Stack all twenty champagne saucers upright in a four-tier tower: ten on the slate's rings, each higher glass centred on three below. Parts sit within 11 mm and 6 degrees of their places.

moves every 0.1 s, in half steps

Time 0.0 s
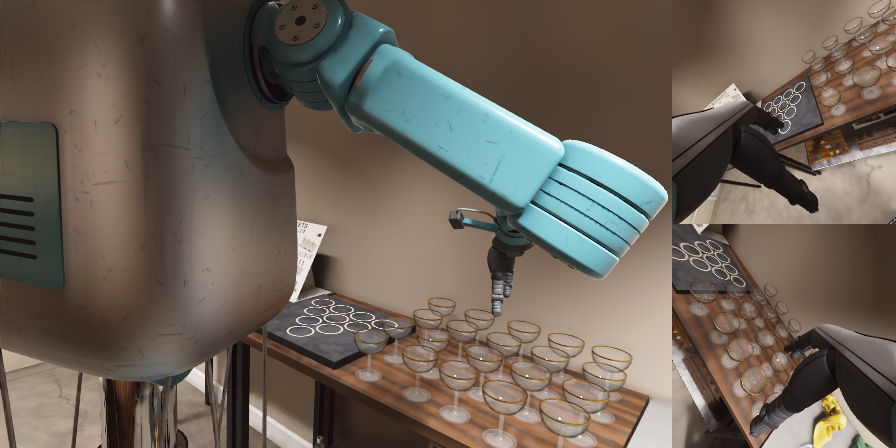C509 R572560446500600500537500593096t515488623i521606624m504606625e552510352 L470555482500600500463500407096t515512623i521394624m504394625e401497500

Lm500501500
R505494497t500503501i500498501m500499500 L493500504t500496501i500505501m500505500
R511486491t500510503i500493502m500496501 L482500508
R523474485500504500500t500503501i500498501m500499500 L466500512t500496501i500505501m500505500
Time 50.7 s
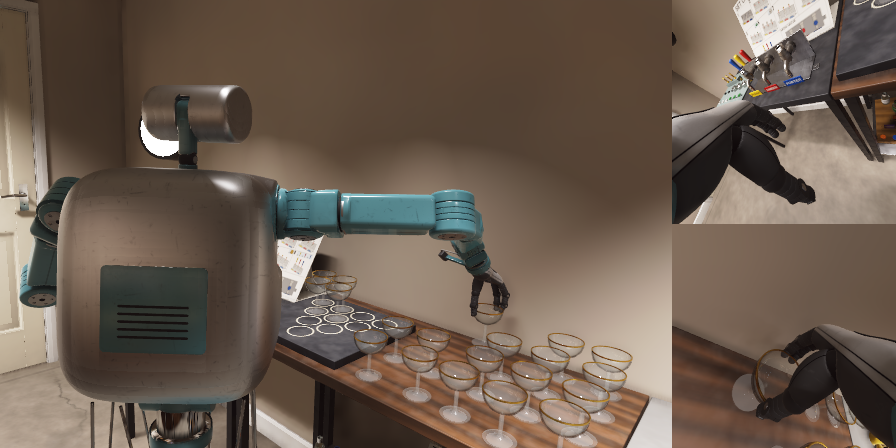C509 R605605564501600500587499550075t515504625i521593626m504594625e560531488 L393615563500600500504500400088t515505624i521402625m504402625e325589527

R402490555501464502500
R402488558501462502500
R405488556498462501500
R407488555498462501500
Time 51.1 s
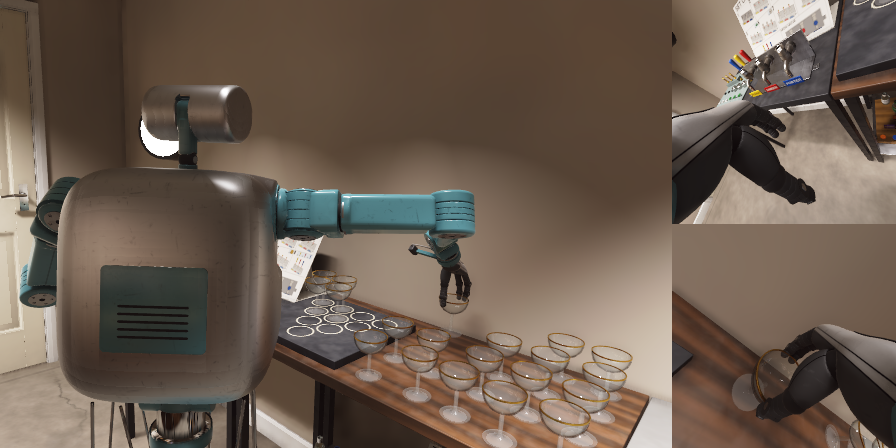C509 R585602576501600500570500571075t515504625i521593626m504594625e560530489 L393615563500600500504500400088t515505624i521402625m504402625e325589527

R409490554501462502500
R409492554501462502500
R407492555500462500500t502523499
R404494554500460500500
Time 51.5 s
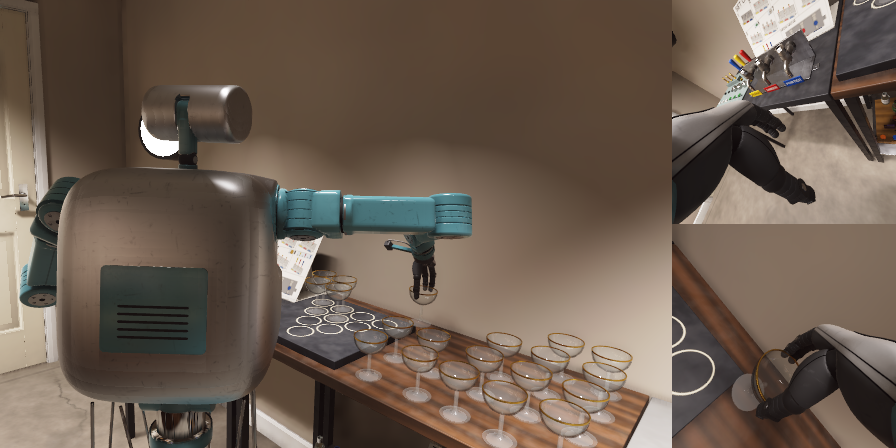C509 R565600587501600500547500588075t515504625i521593626m504594625e560532494 L393615563500600500504500400088t515505624i521402625m504402625e325589527

R402496555501462502500
R402500558501466502500
R402504558500468500500
R405506556500472500500
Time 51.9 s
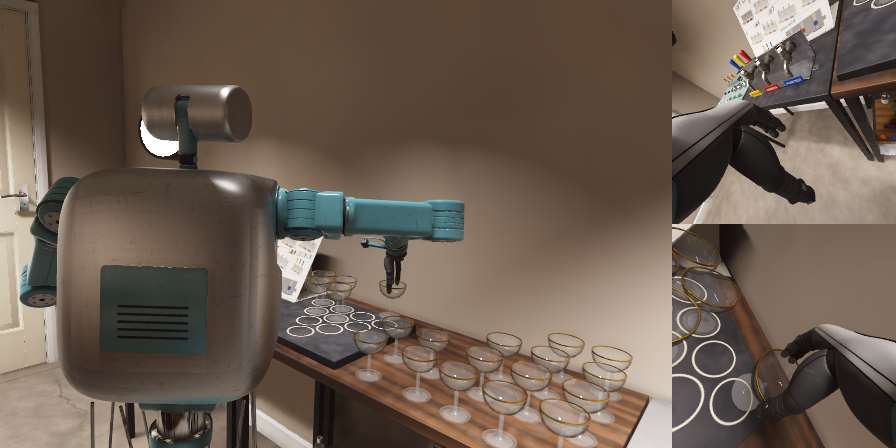C509 R544601599500600500523500597075t516504625i521593626m504594625e559536505 L393615563500600500504500400088t515505624i521402625m504402625e325589527

R417506549501478502500
R431506541501484502500
R450506530500490500500
R467504519e492502530
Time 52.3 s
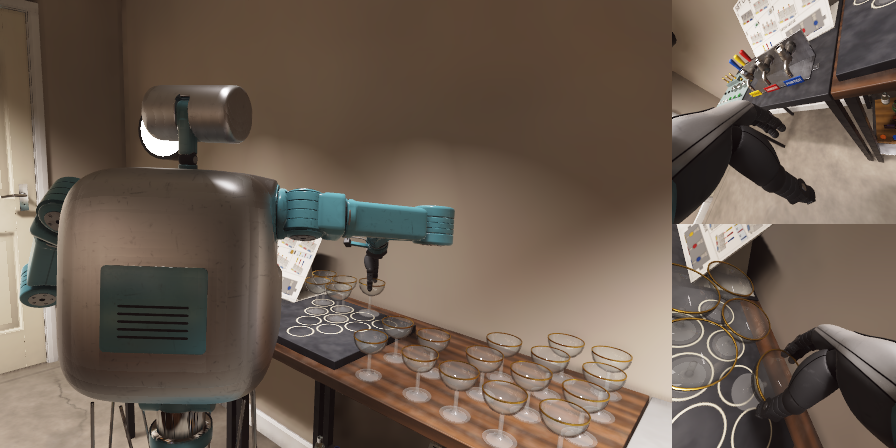C509 R531602606500600500513500599075t516504625i521593626m504594625e557541516 L393615563500600500504500400088t515505624i521402625m504402625e325589527

R484500509
R495498503
hold
hold
R493506504499500498500
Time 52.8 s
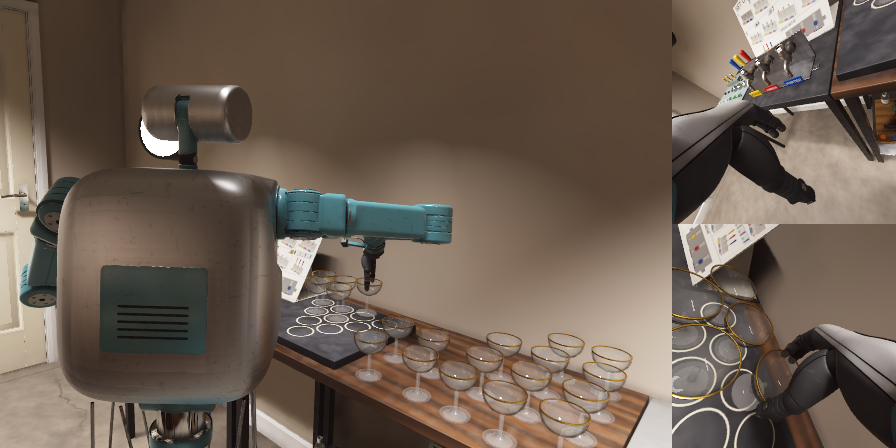C509 R529603608500600500513500599075t516504625i521593626m504594625e556540518 L393615563500600500504500400088t515505624i521402625m504402625e325589527

R486514508500500496500
R486516508500500496500
R493514504t500517500i499488501m500494500
R496510500499500498500t500506500i500496500m500498500
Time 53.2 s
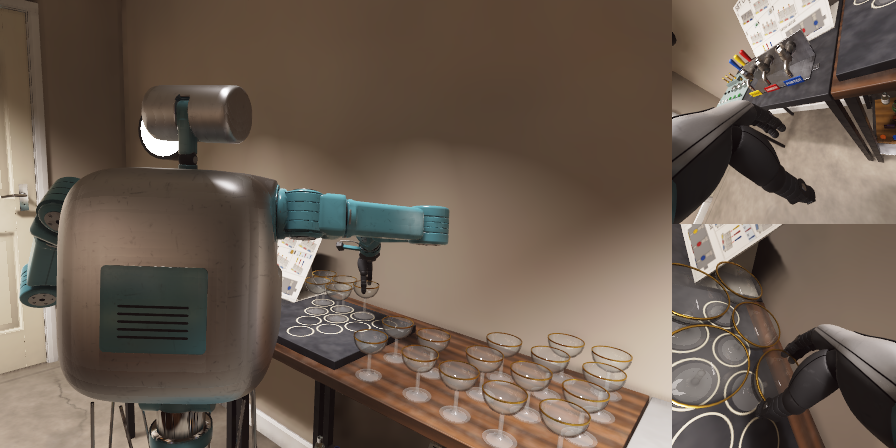C509 R527606609502600500513500599075t516504625i521593626m504594625e555542521 L393615563500600500504500400088t515505624i521402625m504402625e325589527

R497506499t500499500i500501500m500501500
Rt500499500i500501500
R502502499t500499500i500502500m500502500
Rt500498500i500502500m500502500
Rt500495500i500505500m500506500
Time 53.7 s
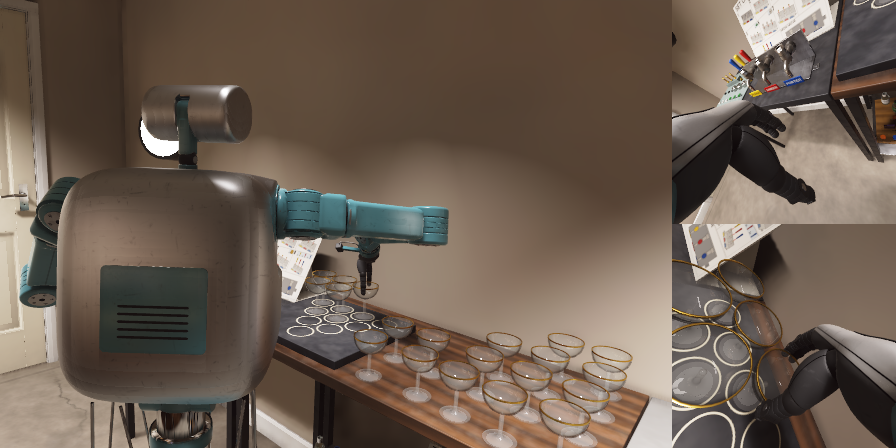C509 R526606609503600499513500599081t516501625i521596626m504597625e555542521 L393615563500600500504500400088t515505624i521402625m504402625e325589527

Rt500492500i500506500m500507500
Rt500493499i500505500
Rt500495499
R500498500
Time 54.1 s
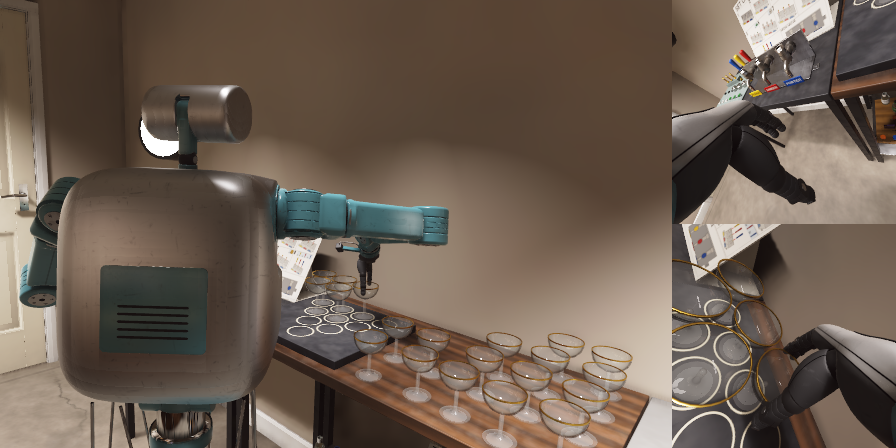C509 R527606609503600499513500599095t515493624i521602626m504603625e555542521 L393615563500600500504500400088t515505624i521402625m504402625e325589527

R502488499t500498500
R504478495
R515468487500496500500
R525460479501490502500
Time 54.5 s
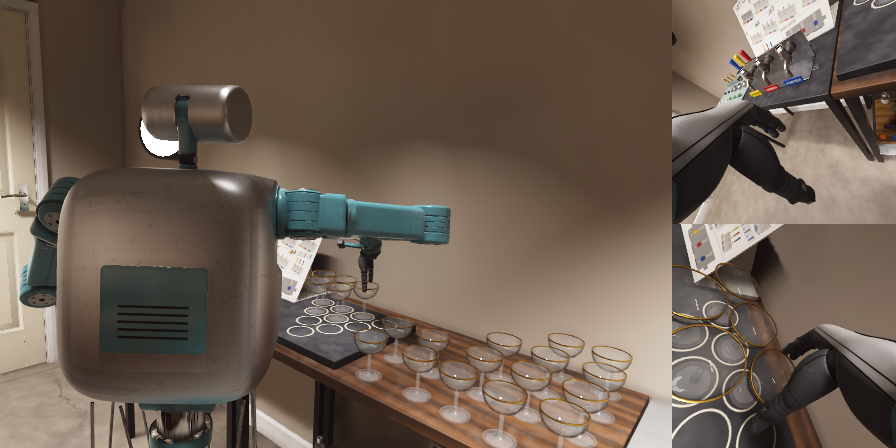C509 R528602607503600499512500599096t515491624i521601626m504603625e556541519 L393615563500600500504500400088t515505624i521402625m504402625e325589527

R534456467500484504500
R540456457500478504500
R533458452502480503500
R520464454501484502500
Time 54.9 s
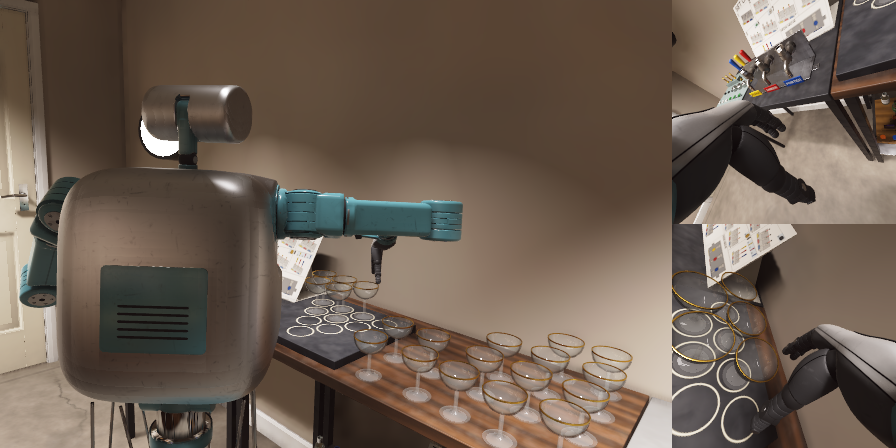C509 R535593599501600501499499600096t515491624i521601626m504603625e559536506 L393615563500600500504500400088t515505624i521402625m504402625e325589527

R512474464498490501500
R507482475
R505492488
hold
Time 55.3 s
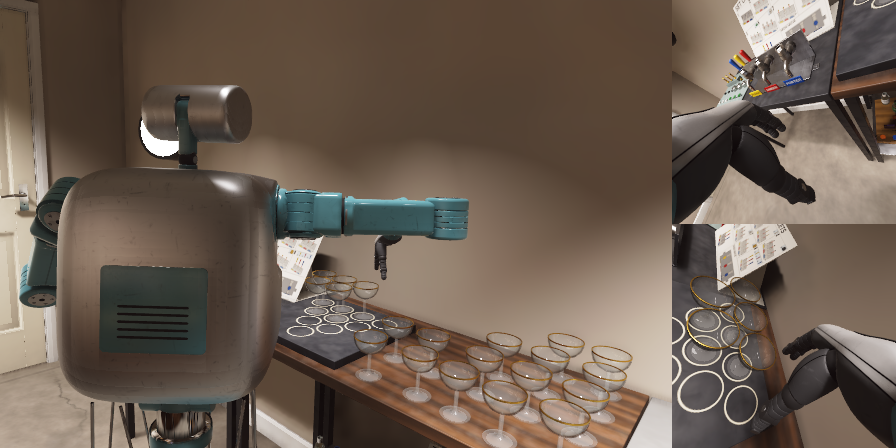C509 R537589593500600500494500600096t515491624i521601626m504603625e560534500 L393615563500600500504500400088t515505624i521402625m504402625e325589527

R500500500
hold
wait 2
B499503495
B498510482
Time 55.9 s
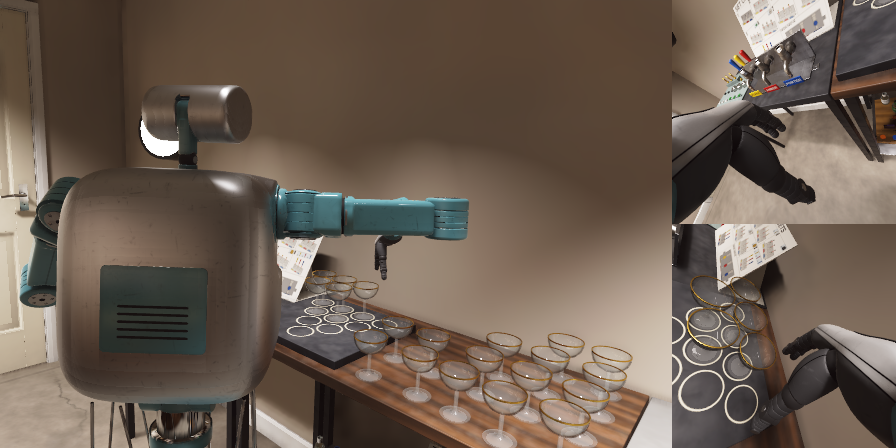C509 R537589593500600500494500600096t515491624i521601626m504603625e560534499 L393615563500600500503500400088t515505624i521402625m504402625e325589527

B496520464
B495529449
B495534441
B495534442
